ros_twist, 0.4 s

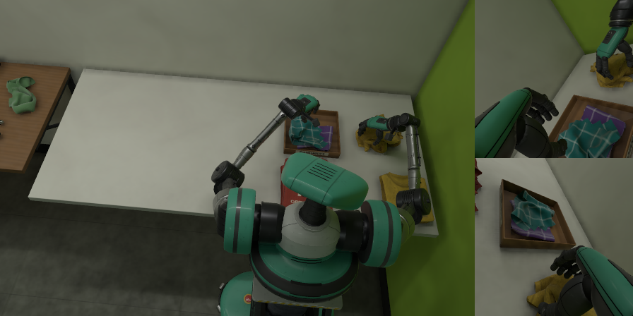R 627 -304 874, 1 4 -100, 62 78 4, 56, tips 15 12 125, 21 83 126, 4 82 125, -13 83 122, -28 85 109. L 609 -32 1007, 22 -15 -96, -79 55 -27, 40, tips 15 -19 124, 21 -74 125, 4 -74 125, -13 -75 122, -28 -77 109. Base. Camera -498 186 2262, 57 3 -82, 9 -100 2

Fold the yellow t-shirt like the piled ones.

right_twist: {linear: {x: 0.011, y: 0.008, z: -0.073}, angular: {x: 0.01, y: 0.01, z: 0.32}}
right_gripper: {position: 0.056}
right_thumb: {thumb_x: 0.000, thumb_y: 0.000, thumb_z: 0.000}
right_index: {index_x: 0.000, index_y: 0.000, index_z: 0.000}
right_middle: {middle_x: 0.000, middle_y: 0.000, middle_z: 0.000}
right_ring: {ring_x: 0.000, ring_y: 0.000, ring_z: 0.000}
right_little: {little_x: 0.000, little_y: 0.000, little_z: 0.000}
left_twist: {linear: {x: 0.000, y: 0.000, z: 0.000}, angular: {x: 0.00, y: 0.00, z: 0.00}}
left_gripper: {position: 0.040}
left_thumb: {thumb_x: 0.000, thumb_y: 0.000, thumb_z: 0.000}
left_index: {index_x: 0.000, index_y: 0.000, index_z: 0.000}
left_middle: {middle_x: 0.000, middle_y: 0.000, middle_z: 0.000}
left_ring: {ring_x: 0.000, ring_y: 0.000, ring_z: 0.000}
left_little: {little_x: 0.000, little_y: 0.000, little_z: 0.000}
cmd_vel: {linear: {x: 0.000, y: 0.000}, angular: {z: 0.000}}
